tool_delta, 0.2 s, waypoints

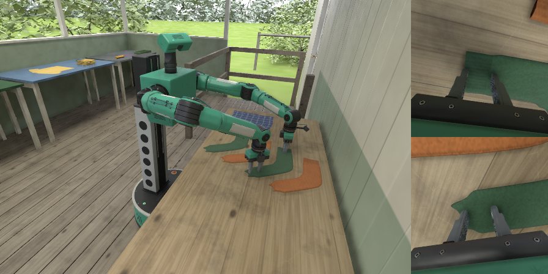R 270 679 938, 0 100 1, 95 -1 31, 41. L 491 678 1158, 0 100 0, -28 0 -96, 40. Base. Camera 1493, 1 47 88, 100 -3 0

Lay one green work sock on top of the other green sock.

R500500503500500500500 L500500504500500500500 B500500500
